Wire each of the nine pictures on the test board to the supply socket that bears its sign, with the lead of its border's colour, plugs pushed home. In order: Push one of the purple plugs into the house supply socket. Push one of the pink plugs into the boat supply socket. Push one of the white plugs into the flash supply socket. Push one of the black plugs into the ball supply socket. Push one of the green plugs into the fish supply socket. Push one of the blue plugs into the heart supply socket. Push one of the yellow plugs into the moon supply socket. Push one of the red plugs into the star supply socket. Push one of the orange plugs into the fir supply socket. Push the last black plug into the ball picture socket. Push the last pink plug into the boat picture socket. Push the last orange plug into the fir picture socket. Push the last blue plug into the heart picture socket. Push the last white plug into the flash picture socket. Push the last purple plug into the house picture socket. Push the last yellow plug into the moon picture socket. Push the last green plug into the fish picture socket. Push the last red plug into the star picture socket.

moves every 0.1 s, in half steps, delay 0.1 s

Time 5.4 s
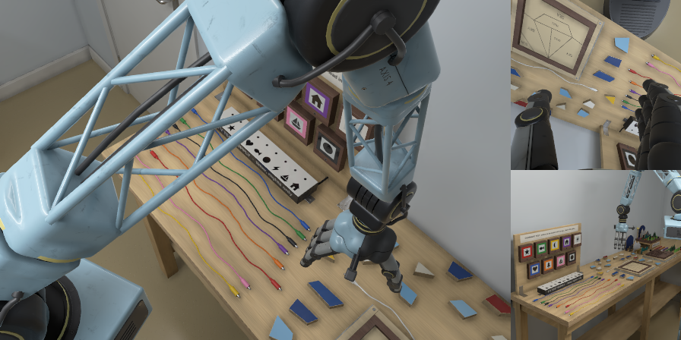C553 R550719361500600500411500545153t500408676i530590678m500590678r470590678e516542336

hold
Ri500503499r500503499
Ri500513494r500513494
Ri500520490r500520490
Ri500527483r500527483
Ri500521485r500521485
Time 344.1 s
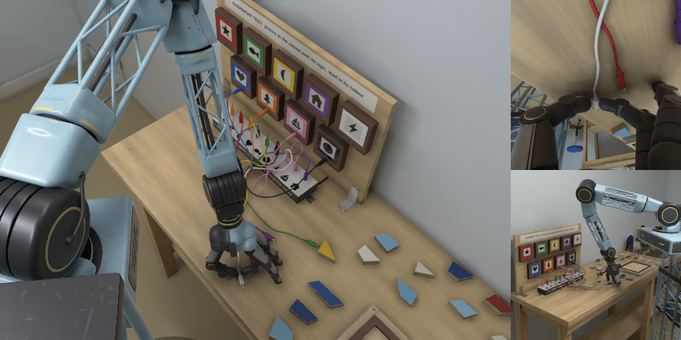C553 R490779385509594467599493508016t500479658i530608670m500517661r470602673e462608452

R501446490i500514489m500501500r500515489
R499456491499500503500r500513490
R500474493r500510493
hold
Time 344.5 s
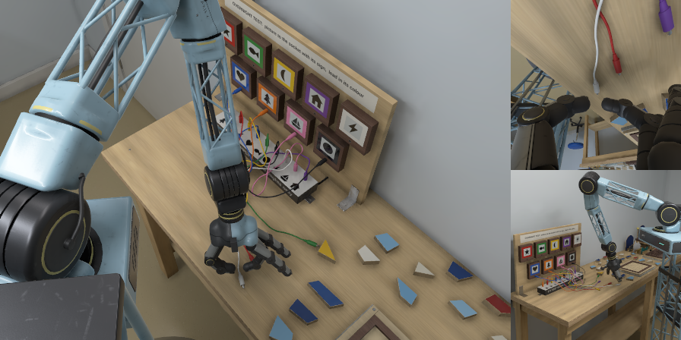C553 R491769383508594467600495508018t500478658i530623658m500519660r470623658e467597447

R499498498i500501499
Ri500501499
Rr500501499
R502506499500496500500
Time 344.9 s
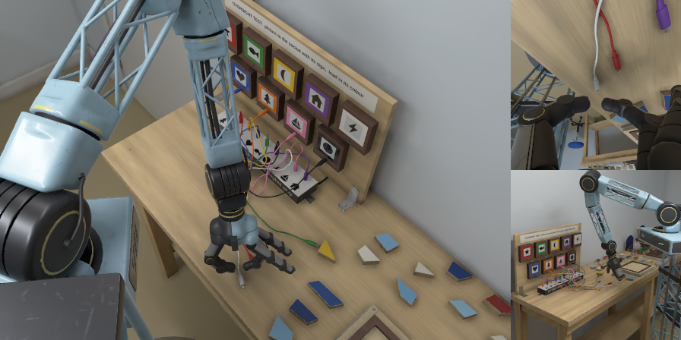C553 R490769383507594466600495508018t500478658i530624657m500519660r470623658e467597447

R503518501500490500500
R499534503500482500500r500502498
R498548504500476500500
R499552503501478497500
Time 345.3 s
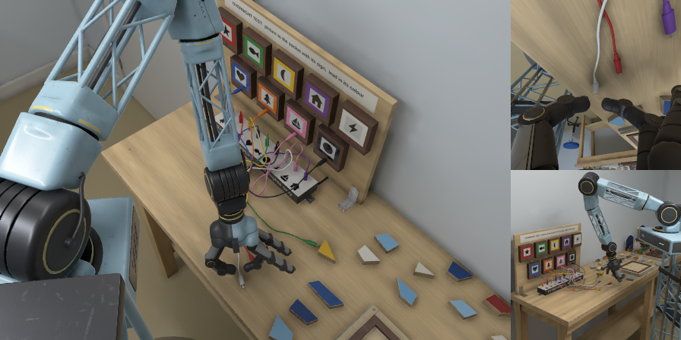C553 R491773383510594467599496517018t500478658i530624657m500519660r470623659e458607454

R501544502501486497500
R500530500
R502520499
R500514500
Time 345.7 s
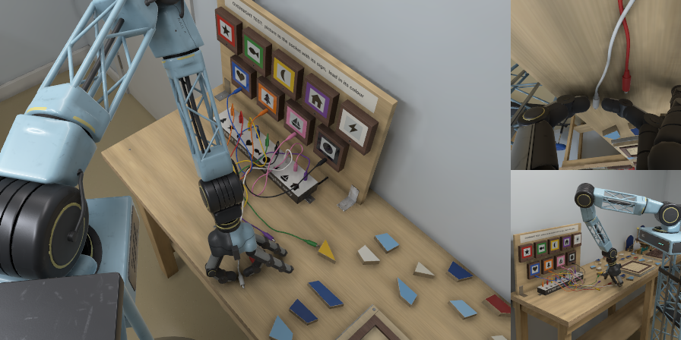C553 R491781383513594468597495525018t500478658i530624657m500519660r470623659e450619458

hold
hold
hold
R501496502
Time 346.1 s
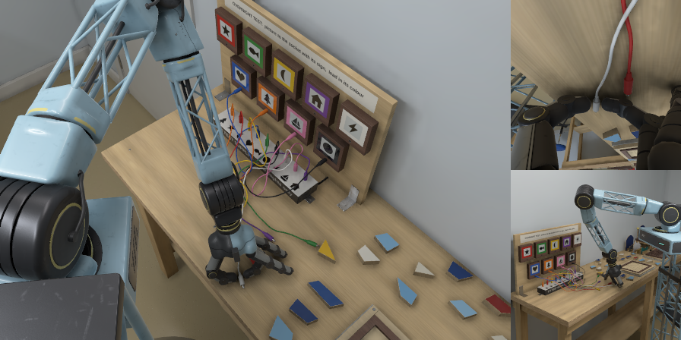C553 R491782383513594468597495525017t500480657i530624657m500519660r470623659e450619458

R501492502
R499492503t500499501
R499496506
R499504506
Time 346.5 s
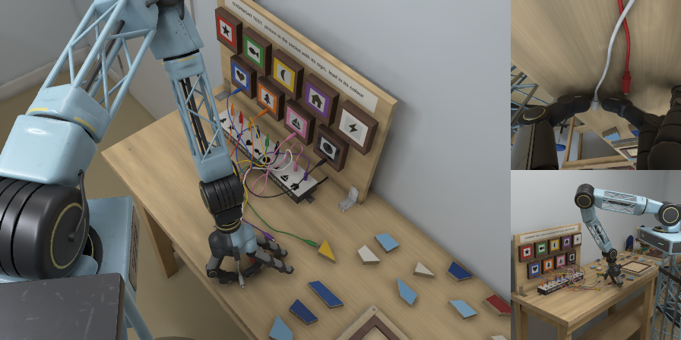C553 R491781384513594468597495525017t500479658i530624657m500519660r470623659e450618458

R499512503
R500510500
Re492510503
hold
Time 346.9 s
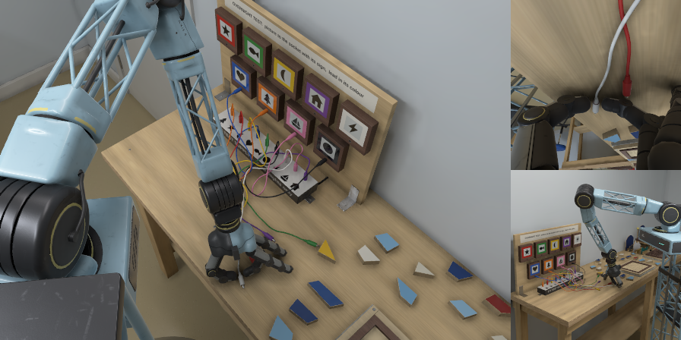C553 R491782384513594468597495525017t500479657i530624657m500519660r470623659e450619458

hold
hold
Rt500502501m500496500r500502498
R500502500t500504501m500495500
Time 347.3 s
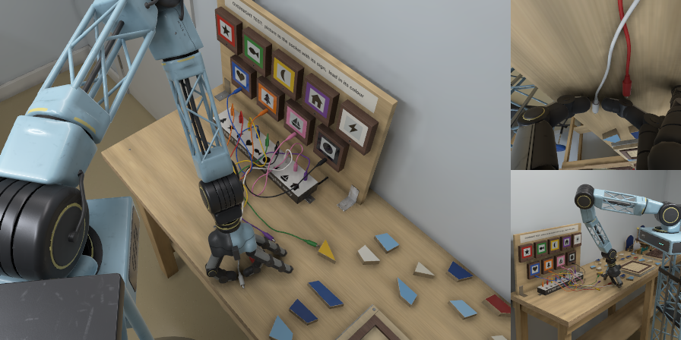C553 R491782384513594468597495525016t500479657i530624657m500519660r470623659e450619458

Rm500495500
Rt500504501m500495500
Rm500495500
Rt500503501m500495500
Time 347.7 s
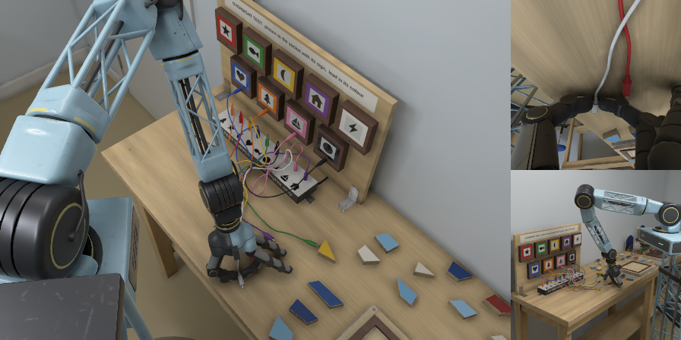C553 R491782384513594468597495525006t500484658i530624657m500512660r470622660e450619458

R501496502t500499500m500499499
R503486501t500502499i500498502m500495497r500501499
R502470499t500502498i500495504r500499501
R499458498t500504498i500493506m500494497r500496503
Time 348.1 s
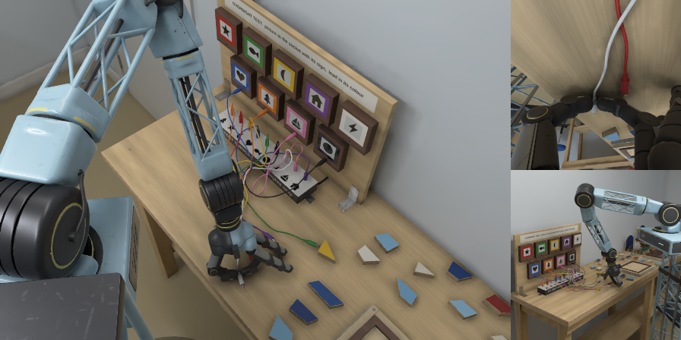C553 R491779384513594468597495525005t500484658i530622659m500511660r470621661e450615458

R498468501i500492506r500493505
Ri500492506r500492506
R500500500i500492506r500492506
Ri500492505r500492505
